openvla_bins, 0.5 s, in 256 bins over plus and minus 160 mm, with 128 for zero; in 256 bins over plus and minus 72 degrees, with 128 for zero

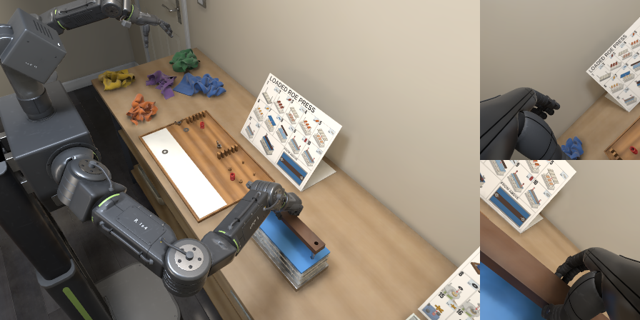R 141 165 1097, 0 70 72, 83 -40 39, 32, tips 13 18 104, 21 62 105, 6 62 105, -9 36 47, -18 35 42. L -300 -443 1319, 17 62 76, -86 47 -19, 81, tips 13 10 103, 18 -89 104, 3 -90 105, -11 -90 102, -24 -88 86. Base. Camera 1082, 0 -70 -71

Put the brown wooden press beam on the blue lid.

127 130 129 128 128 128 53 128 128 128 128 128 128 128 128 128 128 128 128 128 128 128 128 128 128 128 128 128 255 128 128 128 128 128 128 128 128 128 128 128 128 128 128 128 128 128 128
